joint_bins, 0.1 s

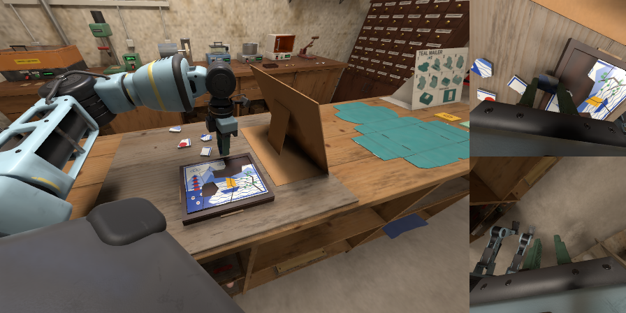R joints 135 55 -84 125 -76 99 42, 415 -230 103, 0 0 -100, 50 -87 0, 25. L joints 135 59 -93 105 96 -96 19, 509 330 71, 0 3 -100, -46 -89 -2, 37. Torso joints 299. Base. Head 38 41. Camera 213 52 387, 59 46 -66, 61 -79 0

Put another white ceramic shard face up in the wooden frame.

128 128 128 128 128 128 128 59 127 129 129 134 129 128 166 63 128 128 128 128 128 128
